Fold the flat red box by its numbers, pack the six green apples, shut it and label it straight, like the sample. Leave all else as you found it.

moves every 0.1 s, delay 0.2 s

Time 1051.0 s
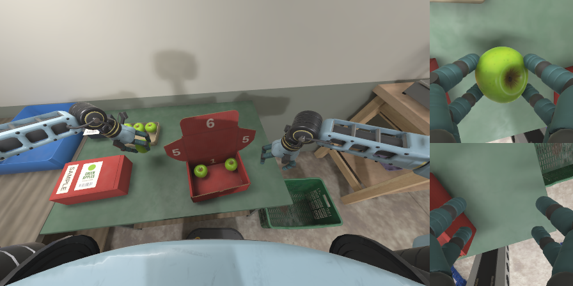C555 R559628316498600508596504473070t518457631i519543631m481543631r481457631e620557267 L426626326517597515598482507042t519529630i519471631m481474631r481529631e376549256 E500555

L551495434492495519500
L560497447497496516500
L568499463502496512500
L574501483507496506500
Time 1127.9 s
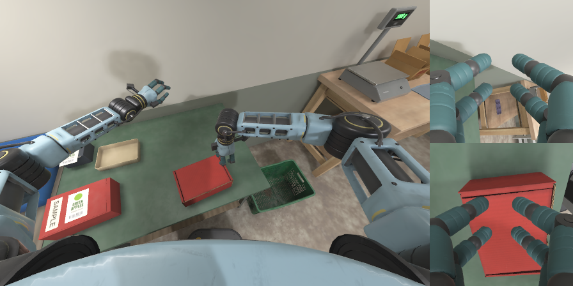C555 R509638326500600501534501406016t519483630i519515629m481515629r481485629e580566299 L434604393539522589543410503021t519519631i519482631m481482631r481518631e388572272 E500555

Rt500504498i500493498m500493498r500507498 L433526470492487494500
R502500503500497500500t500503499i500496499m500496499r500504499 L434526469492487495500i500499500m500499500r500501500
Rt500509498i500488496m500488496r500512496 L436526467493487495500m500499500r500501500
Rt500512496i500484493m500484493r500516493 L437526465494486495500t500501500i500499500m500499500r500501500e488497473
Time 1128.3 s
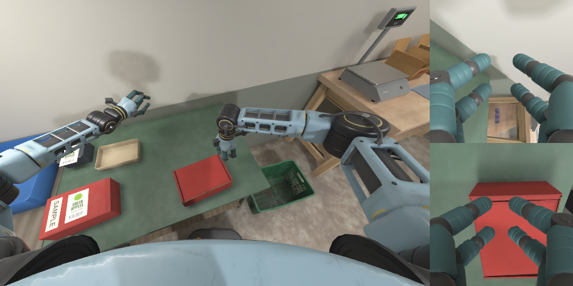C555 R511637330500600499541500409012t519485630i519513630m481513630r481487630e579566299 L410613384528528592534408518022t519519631i519481631m481481631r481519631e381569262 E500555

Rt500498502i500505502m500505502r500495502 L438526463494486495500e490499473
L439526462494486495500i500499500m500499500r500501500
R501499499 L439526460494486495500
L440525459495485495500t500501500i500499500m500499500r500501500
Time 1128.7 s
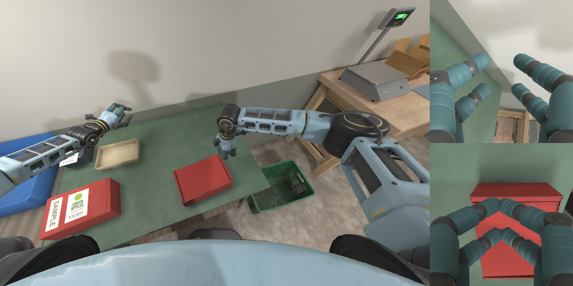C555 R511638330500600500541500409001t519490629i519507628m481508629r481492629e579566299 L388623373515534593525408529024t519520631i519480632m481480631r481520631e378568252 E500555

L441525456495485495500
L443524454496484495500i500499500m500499500r500501500
L443523452496484495500
L444523451496484495500
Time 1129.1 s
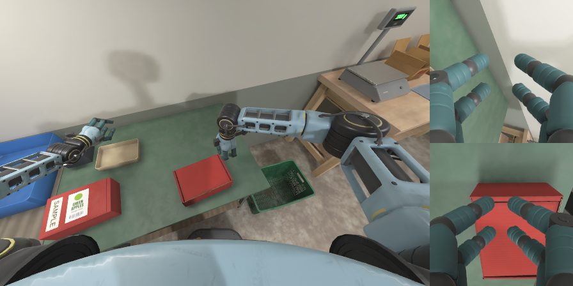C555 R511638330500600500541500409013t519485631i519514631m481515631r481485631e579566299 L367632359502539592513409538026t519521632i519479632m481479631r481521631e375565245 E500555

L446523450497484496500
L447521448497484496500t500501500i500499500m500499500r500501500
L449520445497484496500
L451519444498483496500i500498500m500498500r500501500
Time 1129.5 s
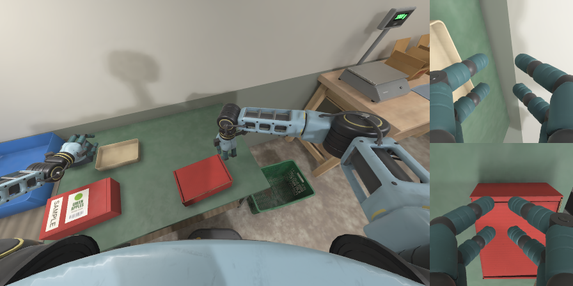C555 R511638330500600500541500409013t519485631i519515631m481515631r481485631e579566299 L347640342487543590500410543026t519521632i519479632m481479631r481521631e374562241 E500555

L454521446499484497500t500501500r500501500
L458522452500485498500
L469525468502489499500
L482525486503494501500
